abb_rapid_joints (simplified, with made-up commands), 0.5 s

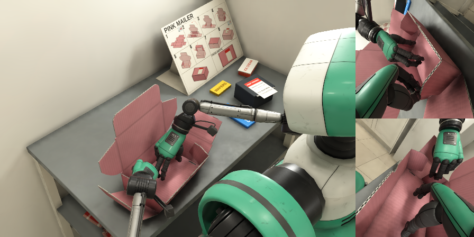R joints 44 20 -52 72 77 -71 -69, 474 -8 33, 6 3 -100, -16 99 2, 83, tips 15 -2 124, 23 96 126, 6 96 125, -10 40 66, -21 39 60. L joints 17 46 -41 115 32 -46 -32, 467 133 65, 53 19 -83, -33 95 0, 0, tips 14 -38 123, 23 -50 125, 5 -51 124, -10 -43 55, -22 -42 51. Torso joints 377. Base. Camera -145 510 983, 55 -49 -67, -66 -75 0
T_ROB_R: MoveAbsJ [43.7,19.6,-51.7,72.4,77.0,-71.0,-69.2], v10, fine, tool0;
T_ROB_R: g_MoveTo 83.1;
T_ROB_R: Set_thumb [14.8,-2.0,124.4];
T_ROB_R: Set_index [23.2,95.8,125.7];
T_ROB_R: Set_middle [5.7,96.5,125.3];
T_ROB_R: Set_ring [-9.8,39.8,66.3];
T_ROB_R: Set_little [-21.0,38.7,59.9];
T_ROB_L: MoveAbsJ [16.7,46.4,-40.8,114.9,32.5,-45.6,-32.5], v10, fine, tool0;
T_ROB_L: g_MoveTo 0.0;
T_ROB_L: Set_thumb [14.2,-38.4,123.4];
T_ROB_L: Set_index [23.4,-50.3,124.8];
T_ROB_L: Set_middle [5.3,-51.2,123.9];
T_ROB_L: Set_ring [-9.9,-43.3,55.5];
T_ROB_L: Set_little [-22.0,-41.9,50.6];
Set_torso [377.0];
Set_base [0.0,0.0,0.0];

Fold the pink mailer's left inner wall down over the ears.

T_ROB_R: MoveAbsJ [45.3,22.9,-49.4,77.8,81.4,-74.0,-65.5], v100, fine, tool0;
T_ROB_R: g_MoveTo 49.5;
T_ROB_R: Set_thumb [14.9,12.7,124.3];
T_ROB_R: Set_index [23.8,73.9,125.6];
T_ROB_R: Set_middle [6.2,73.4,125.2];
T_ROB_R: Set_ring [-9.9,39.8,66.2];
T_ROB_R: Set_little [-20.8,38.6,60.0];
T_ROB_L: MoveAbsJ [16.8,46.1,-41.1,114.0,32.9,-45.6,-32.7], v10, fine, tool0;
T_ROB_L: Set_thumb [19.1,-63.4,112.4];
T_ROB_L: Set_index [20.2,-38.4,119.3];
T_ROB_L: Set_middle [5.0,-40.2,118.7];
T_ROB_L: Set_ring [-10.0,-43.5,55.4];
T_ROB_L: Set_little [-21.3,-41.1,51.0];
Set_torso [378.5];
Set_base [-0.2,-0.2,0.0];
